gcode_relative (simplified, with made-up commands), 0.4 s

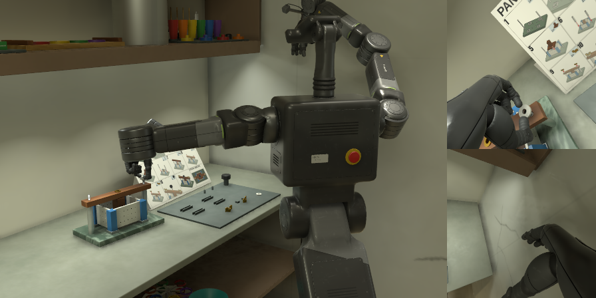R 565 -114 1408, 0 0 -100, 100 0 0, 96, tips 15 -12 123, 21 106 124, 4 106 125, -13 107 122, -28 104 102. L 364 539 977, 1 0 -100, -80 -60 -1, 9, tips 18 -29 107, 18 -61 108, 6 -44 68, -10 -42 60, -21 -41 54. Base. Camera -1399 559 1515, 96 -18 -24, -18 -98 -1

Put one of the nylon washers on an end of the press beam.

T2 G91 G1 X0.7 Y-0.1 Z-10.6 A0.0 B0.0 C0.0 S5.8
